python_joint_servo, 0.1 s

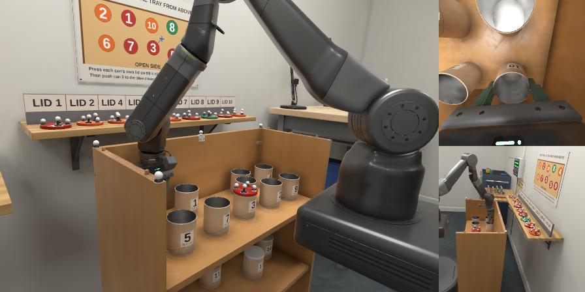R joints -34 58 86 -3 34 34, 535 234 72, 5 0 -100, -3 100 0, 70. Torso joints 386. Base. Camera -37 589 390, 66 -72 -22, -73 -68 4
arm.servo_j([-0.593, 1.016, 1.495, -0.049, 0.587, 0.599])
arm.gripper.move(0.070)
torso.move(0.386)
base.move(0.000, 0.000, 0.000)

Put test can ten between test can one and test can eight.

arm.servo_j([-0.593, 1.002, 1.498, -0.049, 0.600, 0.599])
arm.gripper.move(0.062)
